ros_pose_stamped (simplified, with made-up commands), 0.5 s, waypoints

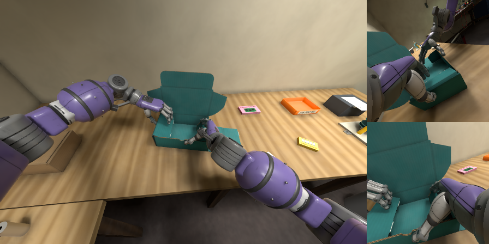R 500 -50 65, 41 59 -70, 84 -54 4, 96, tips 18 -22 118, 21 114 119, 4 115 120, -12 116 116. L 547 96 76, -3 -27 -96, 10 96 -27, 48, tips 15 -16 124, 21 -79 125, 4 -79 125, -13 -79 121. Base. Head 0 46. Camera 163 0 474, 69 0 -72, 0 -100 0
right_pose: {position: {x: 0.4997, y: -0.0501, z: 0.0651}, orientation: {x: -0.805, y: -0.446, z: -0.351, w: 0.170}}
right_gripper: {position: 0.0960}
right_thumb: {thumb_x: 0.0183, thumb_y: -0.0223, thumb_z: 0.1177}
right_index: {index_x: 0.0210, index_y: 0.1141, index_z: 0.1193}
right_middle: {middle_x: 0.0041, middle_y: 0.1150, middle_z: 0.1199}
right_ring: {ring_x: -0.0123, ring_y: 0.1157, ring_z: 0.1164}
left_pose: {position: {x: 0.5467, y: 0.0962, z: 0.0763}, orientation: {x: -0.050, y: -0.989, z: 0.138, w: 0.007}}
left_gripper: {position: 0.0484}
left_thumb: {thumb_x: 0.0153, thumb_y: -0.0157, thumb_z: 0.1243}
left_index: {index_x: 0.0211, index_y: -0.0790, index_z: 0.1248}
left_middle: {middle_x: 0.0042, middle_y: -0.0791, middle_z: 0.1250}
left_ring: {ring_x: -0.0126, ring_y: -0.0794, ring_z: 0.1211}
base: {forward: 0.0000, left: 0.0000, turn_left: 0.000}
head: {pan: -0.001, tilt: 0.804}

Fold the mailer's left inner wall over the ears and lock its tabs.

right_pose: {position: {x: 0.4996, y: -0.0501, z: 0.0623}, orientation: {x: -0.807, y: -0.444, z: -0.346, w: 0.176}}
right_thumb: {thumb_x: 0.0195, thumb_y: -0.0200, thumb_z: 0.1177}
right_index: {index_x: 0.0131, index_y: 0.1101, index_z: 0.1193}
right_middle: {middle_x: 0.0081, middle_y: 0.1155, middle_z: 0.1203}
right_ring: {ring_x: -0.0122, ring_y: 0.1154, ring_z: 0.1163}
left_pose: {position: {x: 0.5469, y: 0.0960, z: 0.0757}, orientation: {x: -0.050, y: -0.989, z: 0.138, w: 0.007}}
left_gripper: {position: 0.0486}
left_thumb: {thumb_x: 0.0142, thumb_y: -0.0155, thumb_z: 0.1243}
left_index: {index_x: 0.0211, index_y: -0.0792, index_z: 0.1248}
left_middle: {middle_x: 0.0042, middle_y: -0.0792, middle_z: 0.1249}
left_ring: {ring_x: -0.0126, ring_y: -0.0796, ring_z: 0.1211}
base: {forward: 0.0001, left: 0.0000, turn_left: 0.000}
head: {pan: 0.000, tilt: 0.804}
